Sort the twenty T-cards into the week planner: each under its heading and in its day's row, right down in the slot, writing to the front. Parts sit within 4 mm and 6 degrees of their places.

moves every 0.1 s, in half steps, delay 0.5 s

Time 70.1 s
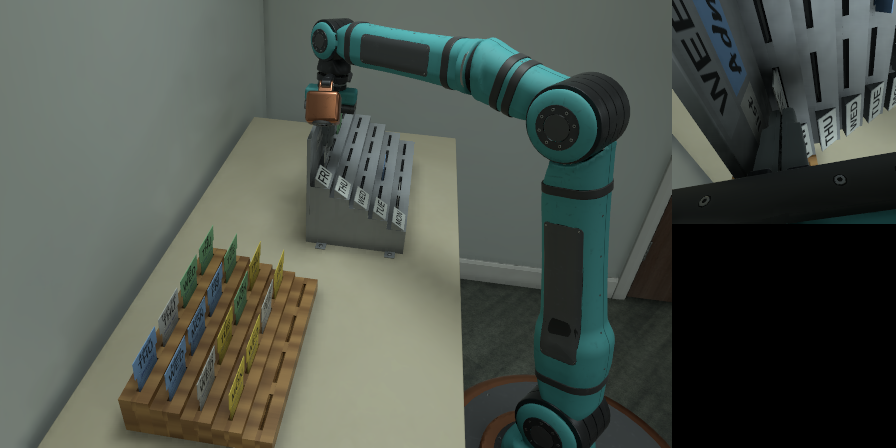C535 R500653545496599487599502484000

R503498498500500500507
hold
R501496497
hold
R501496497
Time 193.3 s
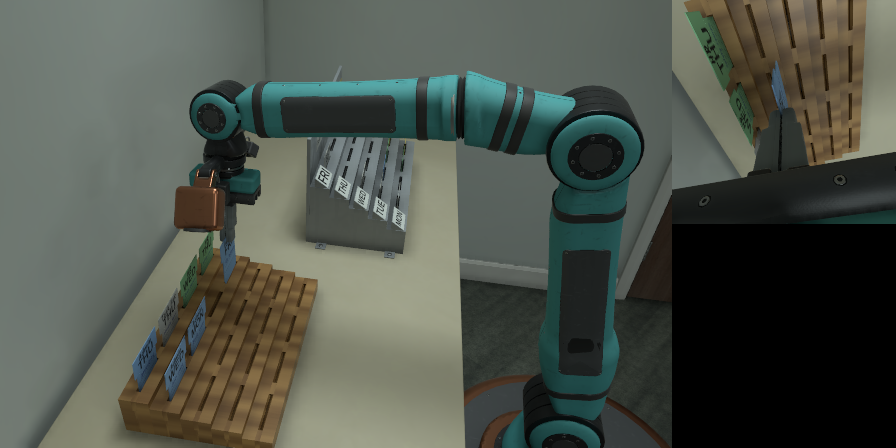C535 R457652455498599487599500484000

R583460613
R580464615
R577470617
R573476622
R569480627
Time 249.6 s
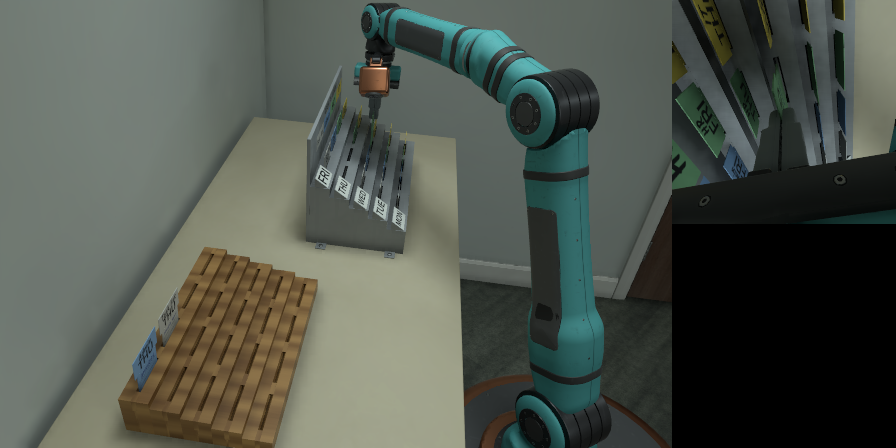C535 R529654588498599487599500484000

R501546497
R501554497
R502554496
R503544498
R503530498
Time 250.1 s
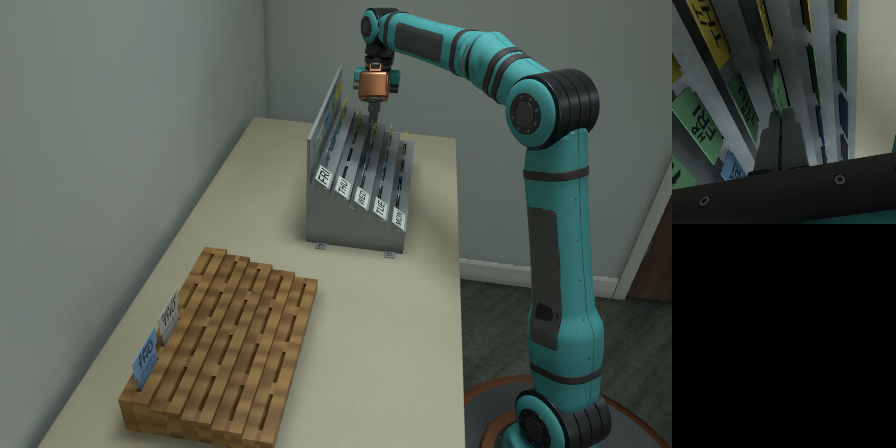C535 R528657588498599487599500484000

R502516499
hold
hold
hold
R502496496500500500510
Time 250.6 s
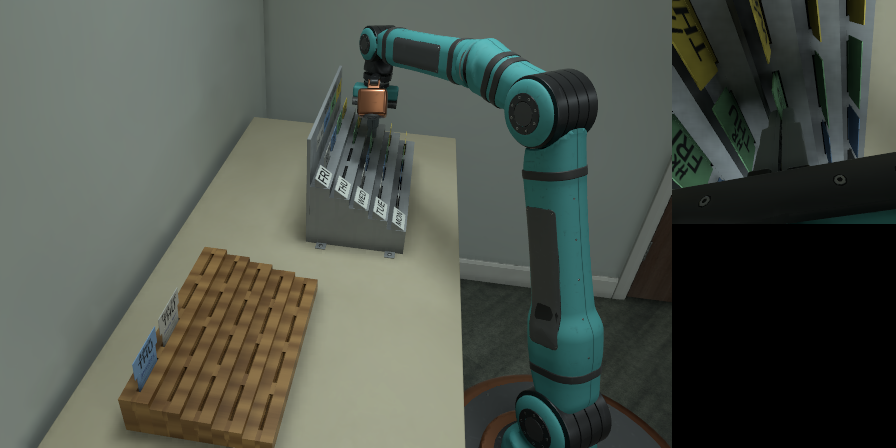C535 R528667588498599487599500484000

R502496496500500500508
hold
R502498499
hold
hold
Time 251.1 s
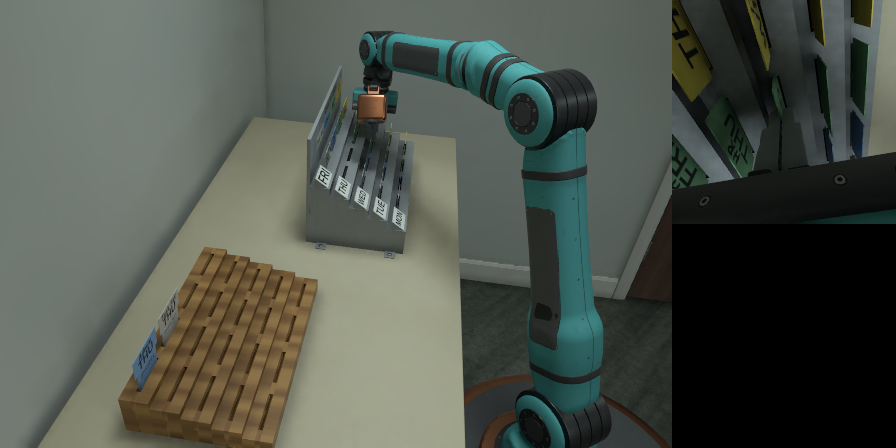C535 R528670588498599487599500484000

hold
R502472499
R502450496
R500430481
R495428460
R488434434
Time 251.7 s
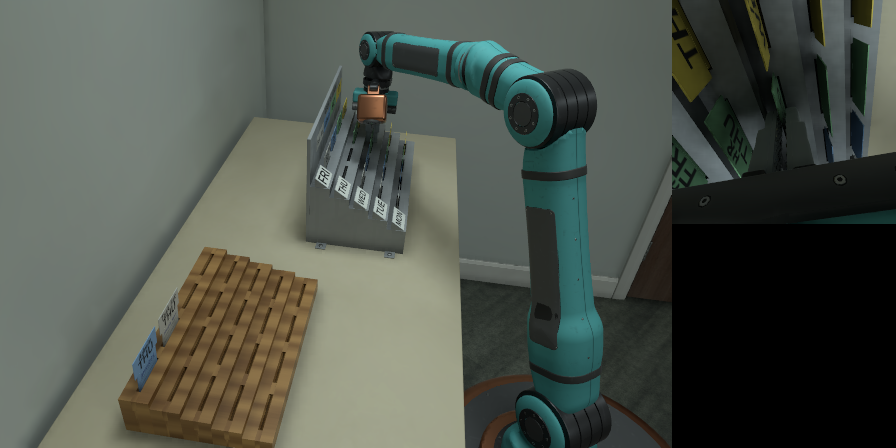C535 R528670588498599487599500484007

R483442411
R478450390
R476458375
R474466364
R470472359
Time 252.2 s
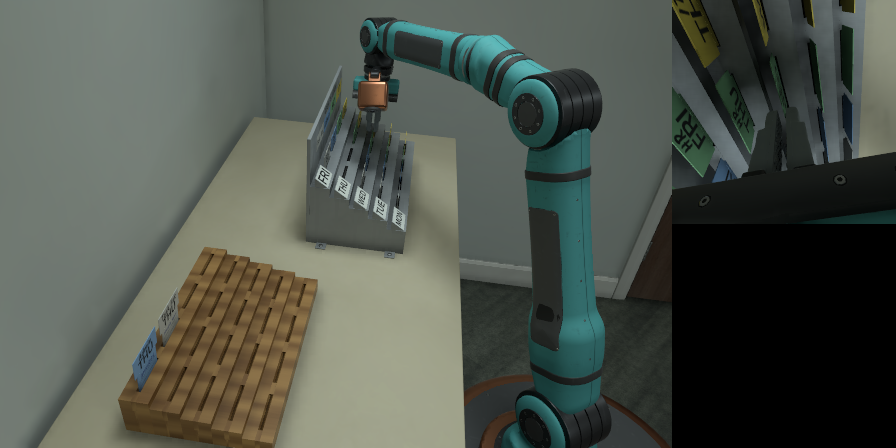C535 R528660584498599487599500484007

R468478356499500503500
R465484355
R464488357
R459492357499500503500
R455494358
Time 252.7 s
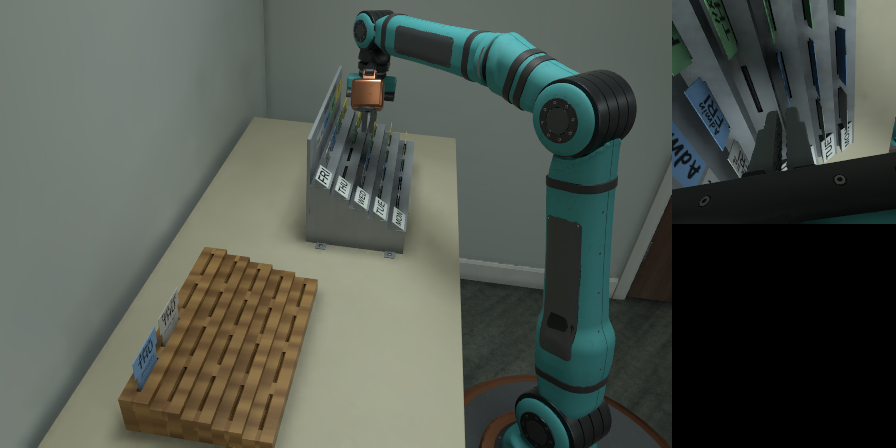C535 R523652564498599487599500484007

R450496358
R447496360
R444498362499500503500
R437498364
R432500367
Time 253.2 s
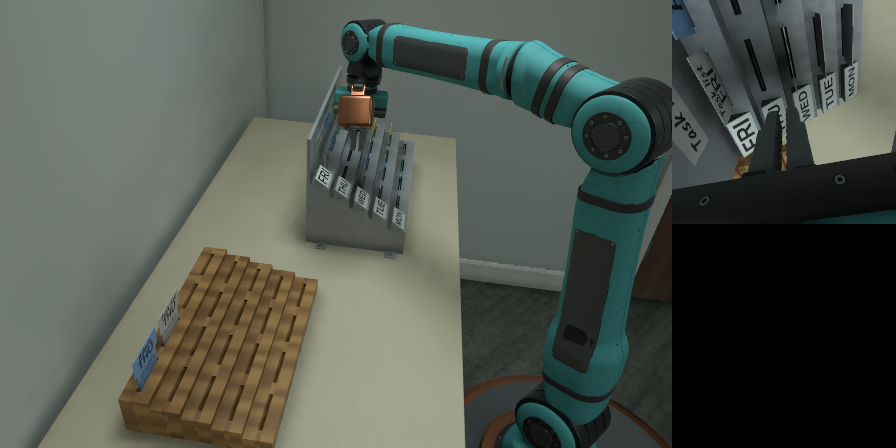C535 R515649532497599488599501484007

R426500369
R423500371499500503500
R420500373
R415500377
R411500382498500504500
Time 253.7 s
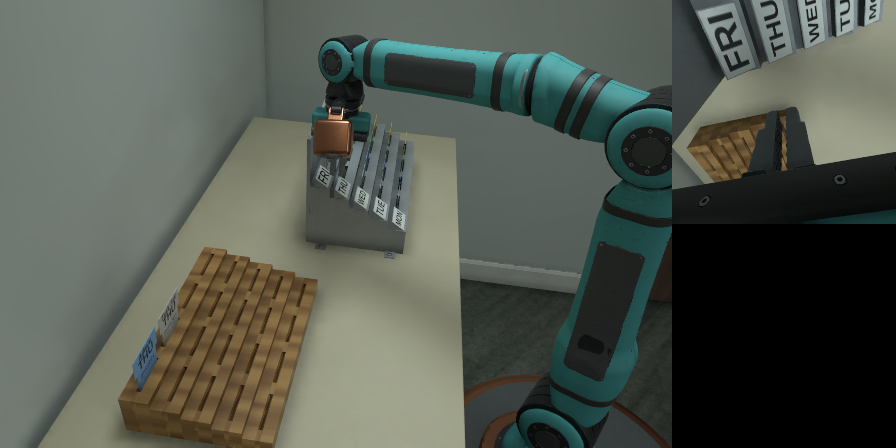C535 R503649504496599488599502484007

R406500382
R403500384
R401500385499498503518
R399504389
R397506390
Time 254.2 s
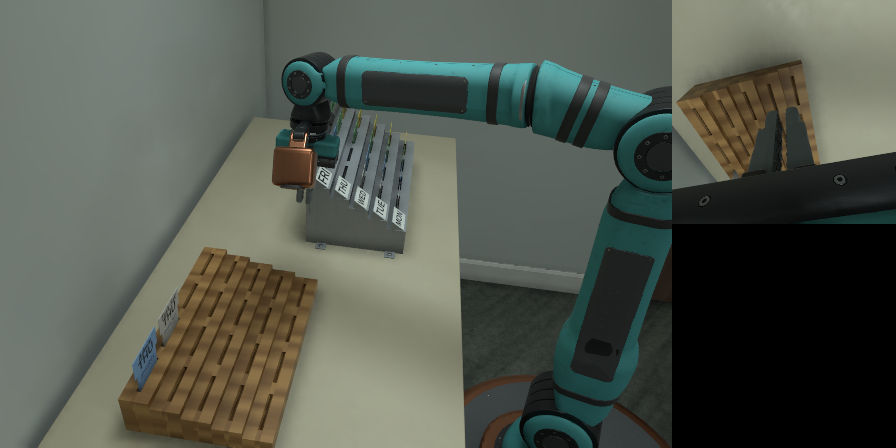C535 R487650478495599489599503484007

R397508393499500503500
R395512394
R397518400
R401522407
R410528418
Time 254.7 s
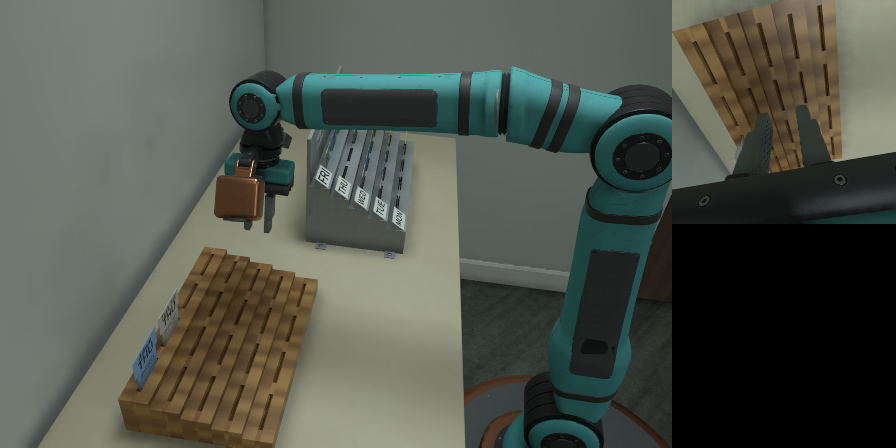C535 R467650455494599489599504484025

R421534427
R438538442
R455536457
R474526474
hold
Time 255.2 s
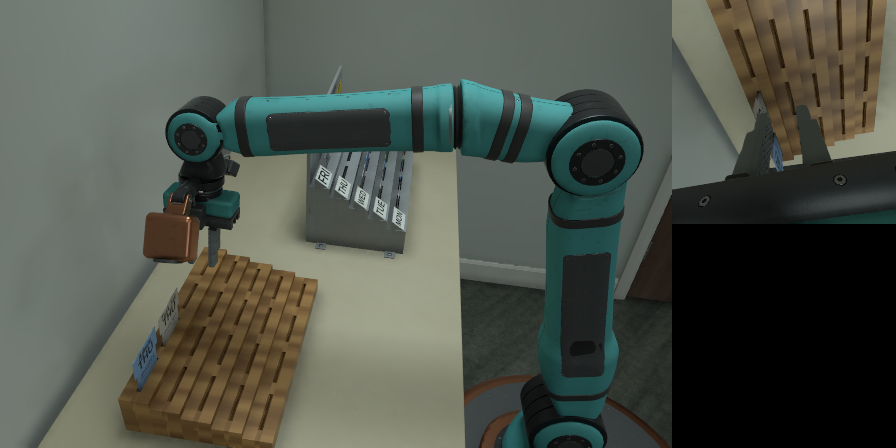C535 R446654435494599489599504484025

hold
R500500500498500501500
hold
hold
R501520502
